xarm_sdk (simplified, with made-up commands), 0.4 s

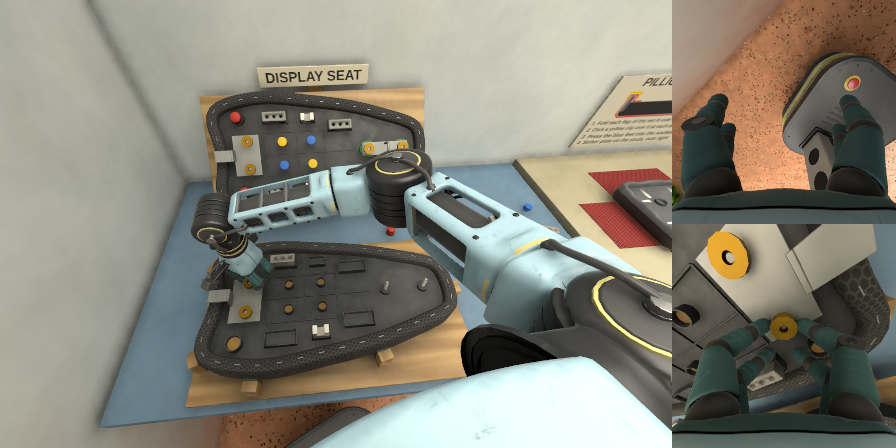R 489 -19 887, 4 -7 -100, 84 55 0, 26, tips 19 -21 131, 19 21 131, -19 19 131, -19 -18 131. L 64 319 485, 0 0 -100, 48 -88 0, 112, tips 19 66 131, 19 -66 131, -19 -66 131, -19 66 131. Base. Head -29 50. Camera 120 -36 1452, 56 -31 -77, -48 -88 0
right.set_servo_cartesian([489.4, -19.1, 887.1, -179.8, 5.0, 123.4])
right.set_gripper_position(195)
right.move_thumb(18.6, -21.2, 131.0)
right.move_index(18.6, 20.7, 131.1)
right.move_middle(-18.6, 18.5, 130.9)
right.move_ring(-18.6, -18.5, 130.9)
left.set_servo_cartesian([63.6, 318.7, 484.6, 180.0, 0.1, 28.6])
left.set_gripper_position(850)
left.move_thumb(18.6, 66.1, 131.0)
left.move_index(18.6, -66.1, 131.1)
left.move_middle(-18.6, -66.1, 131.1)
left.move_ring(-18.6, 66.1, 131.0)
base.move(0.0, 0.0, 0.0)
head.move(-28.7, 50.0)

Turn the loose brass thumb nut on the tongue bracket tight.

right.set_servo_cartesian([476.2, -21.9, 887.1, -180.0, 4.7, 80.2])
right.set_gripper_position(36)
right.move_thumb(18.6, 5.5, 118.0)
right.move_index(18.6, -18.7, 108.3)
right.move_middle(-18.6, -17.4, 110.0)
right.move_ring(-18.6, 17.5, 109.9)
left.set_servo_cartesian([63.7, 318.7, 484.6, 180.1, 0.0, 28.5])
base.move(0.0, -0.1, 0.0)
